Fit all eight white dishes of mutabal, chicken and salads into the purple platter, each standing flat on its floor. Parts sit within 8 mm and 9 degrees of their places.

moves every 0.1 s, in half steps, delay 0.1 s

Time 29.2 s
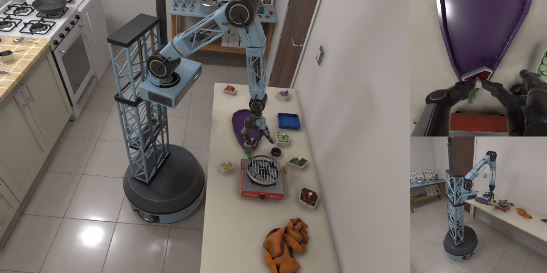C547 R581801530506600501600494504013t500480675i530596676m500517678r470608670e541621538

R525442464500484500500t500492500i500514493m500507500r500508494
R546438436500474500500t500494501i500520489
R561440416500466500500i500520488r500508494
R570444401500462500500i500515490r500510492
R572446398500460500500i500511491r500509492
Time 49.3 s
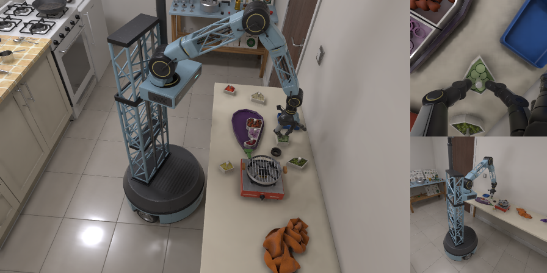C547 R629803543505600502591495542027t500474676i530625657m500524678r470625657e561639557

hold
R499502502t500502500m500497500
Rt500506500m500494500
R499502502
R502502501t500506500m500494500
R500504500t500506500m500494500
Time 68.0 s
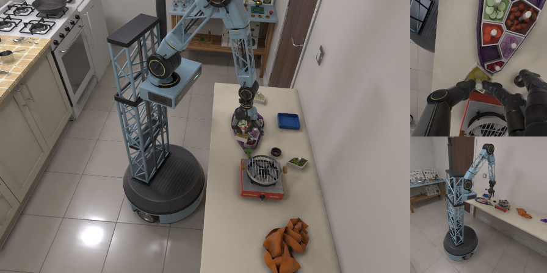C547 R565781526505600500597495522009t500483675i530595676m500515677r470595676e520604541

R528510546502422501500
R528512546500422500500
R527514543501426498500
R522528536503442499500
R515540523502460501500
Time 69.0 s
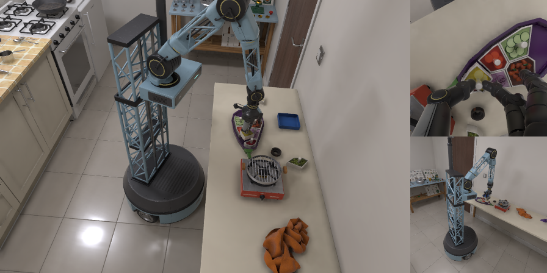C547 R574792540503600505551495586009t500483675i530595676m500515677r470595676e532614535

hold
R500504500
R500510500500502500500
R500520500
R500528500498502499500
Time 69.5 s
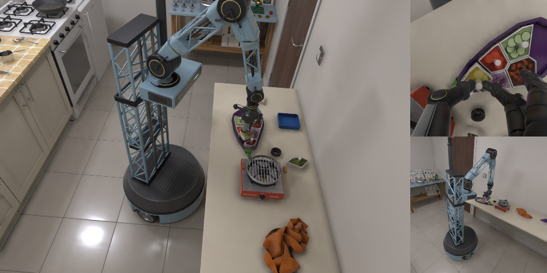C547 R574794540503600505552494585009t500483675i530595676m500515677r470595676e533615535

R501534498
R500534500
R500526500
R499518502
R500508500
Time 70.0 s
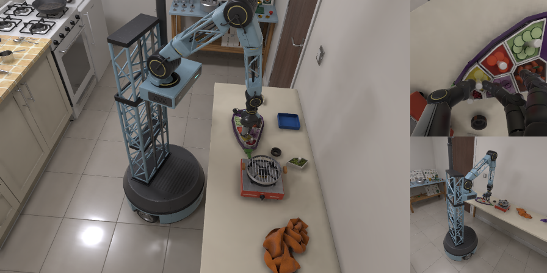C547 R574802540503600504552495585009t500483675i530595676m500515677r470595676e540621536

hold
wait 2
Rt500514494m500477489r500499500
R500498500t500505498m500492497r500499500
R500494500t500499500m500500501r500501500
R500490500m500501500r500501500
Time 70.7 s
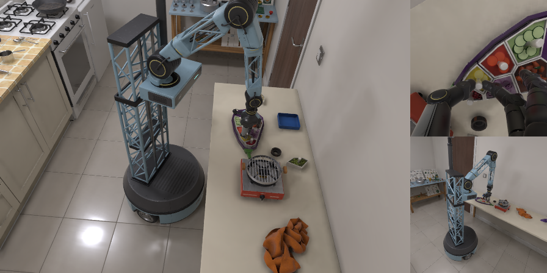C547 R574802540503600504552495585009t500483675i530595676m500516677r470594677e540621536

R500482500t500499500
R504476497m500500499
R519468489500498500500t500497500m500502499
R538464479502496501500t500494500i500510495m500506500r500509495
R567472460502494501500t500494500i500517491r500516491
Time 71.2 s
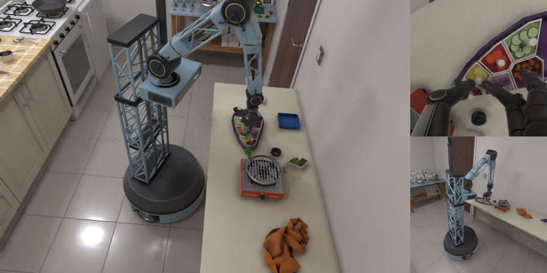C547 R575797539504600504552495585013t500481675i530595676m500517677r470596676e537618535

R589486444500490500500i500517491m500505501r500521487e504524457
R603498438500488500500t500497501i500516489r500519487e518538455
R609502436500490500500i500514489r500513490e524546454
R609502436501490498500i500511491r500508493e526552453
R610502435501488498500t500499500i500508494r500505496
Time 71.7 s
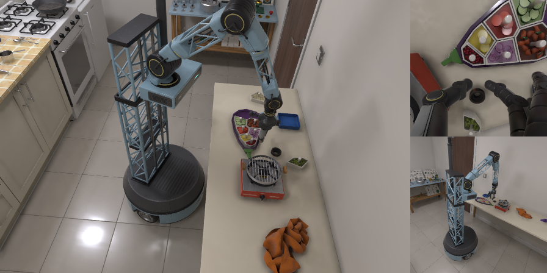C547 R597794526502600505545495589026t500474676i530617663m500523678r470620661e537624524

R609502436500488500500
R610500435498490499500
R609500436499490497500
R606502437499490497500
R597508442500490500500
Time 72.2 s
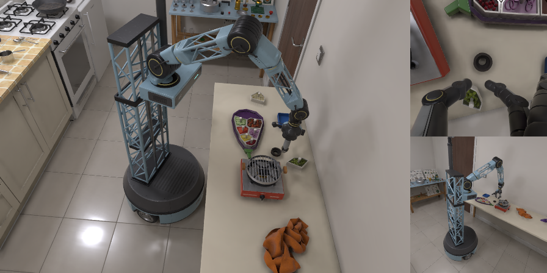C547 R625794510502600505536494593027t500474676i530625657m500524678r470625657e545640514

R585512451498492499500
R557514466499494497500
R530514481
R510510494
R503504499498500499500
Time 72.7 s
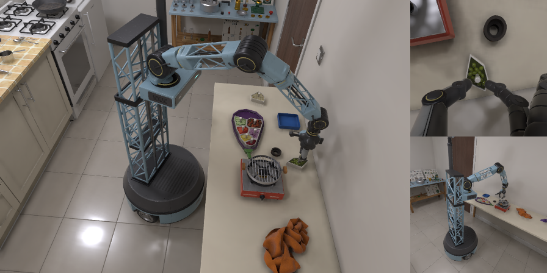C547 R643797499501600506530494595027t500473676i530625657m500524678r470624657e552656509

hold
hold
hold
R500514500
R497528501
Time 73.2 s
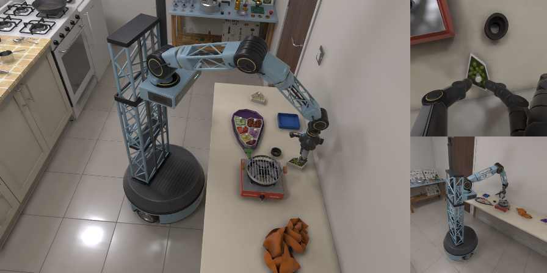C547 R643797498502600505530495595027t500473676i530625657m500524678r470624657e553656510

R497534501
R498526499
R500514500
hold
hold
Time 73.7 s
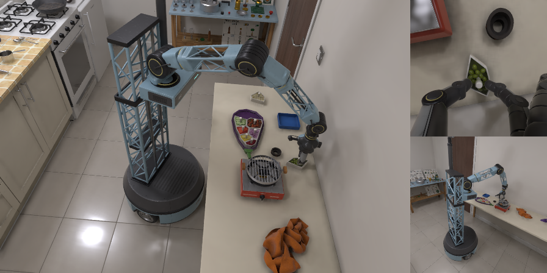C547 R643804498501600505530495595027t500473676i530625657m500524678r470624657e554660509

hold
R500500500t500504500m500497500
R500502500t500507500m500495500
R500504500498500499500t500510500
Rt500505500m500495500
R500502500t500505500m500495500
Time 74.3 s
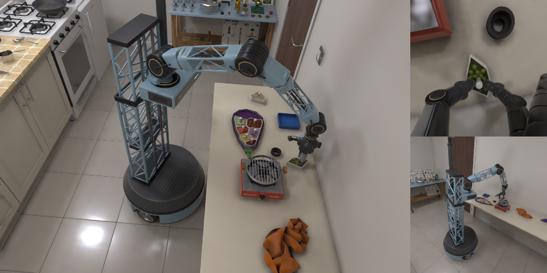C547 R643804498502600505530495595016t500480676i530625657m500519678r470624657e554660509

Rt500501500m500495500
R500502500t500508497i500498501m500489496r500499501
Rt500515494i500495504m500478490r500495504
R500490500t500518491i500492507m500473486r500492507
R497476501t500516493i500492506m500476489r500492506
R491454513500504500500t500516493i500492506r500492506
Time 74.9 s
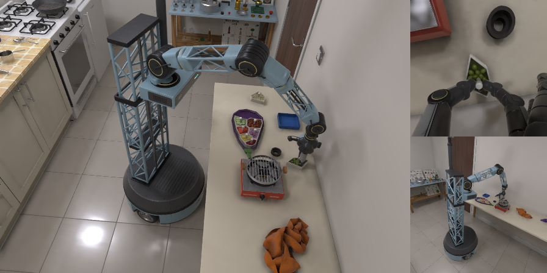C547 R643804498502600504530495595009t500483675i530621660m500516678r470620661e554660510

R481444533500510500500i500492506m500476489r500492506
R465448565500520500500i500492505r500492505
R449462591500528500500i500492505r500492505
R439472610502534501500i500492505r500492505
R437476616502536501500i500492505r500492505
